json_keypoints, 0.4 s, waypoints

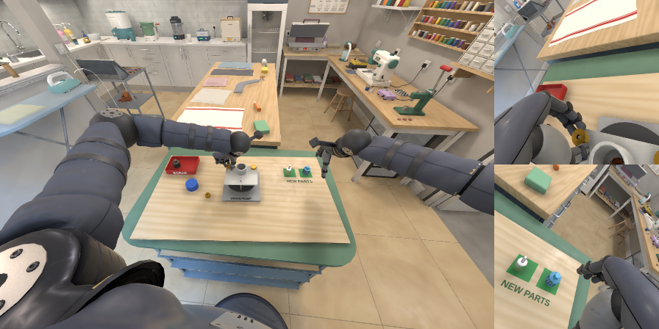R 671 -73 167, 0 0 -100, 97 24 0, 96, tips 15 -12 123, 21 106 124, 4 106 125, -13 107 122, -28 104 102. L 551 287 134, 1 -1 -100, -47 -88 0, 16, tips 15 -31 124, 24 -62 125, 7 -62 125, -10 -42 56, -22 -42 51. Base. Head 22 46. Camera 126 29 646, 65 26 -72, 38 -93 0
{"right": {"points": [670.9, -72.3, 287.2, 614.8, -87.0, 167.2, 727.3, -58.7, 167.2], "thumb": [14.9, -12.1, 123.1], "index": [21.1, 105.7, 124.2], "middle": [4.0, 106.3, 125.3], "ring": [-12.5, 106.7, 121.6], "little": [-28.2, 104.4, 102.2]}, "left": {"points": [550.1, 287.5, 253.7, 542.6, 270.7, 133.7, 559.4, 302.4, 133.6], "thumb": [15.4, -31.1, 123.6], "index": [23.6, -62.0, 124.7], "middle": [6.7, -62.0, 124.7], "ring": [-10.0, -41.7, 56.5], "little": [-21.7, -41.6, 51.2]}, "base": [0.0, 0.0, 0.000], "head": [0.385, 0.799]}

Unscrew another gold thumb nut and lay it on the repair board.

{"right": {"points": [671.2, -71.9, 287.3, 614.6, -85.7, 167.4, 727.4, -58.5, 167.2]}, "left": {"points": [550.5, 287.0, 253.6, 554.6, 277.0, 133.6, 547.0, 296.5, 133.6], "thumb": [16.7, -50.8, 116.7], "index": [22.3, -52.9, 122.2], "middle": [5.6, -53.4, 121.2], "ring": [-10.2, -42.8, 55.4], "little": [-21.2, -41.1, 51.6]}, "base": [0.0, 0.0, -0.001]}
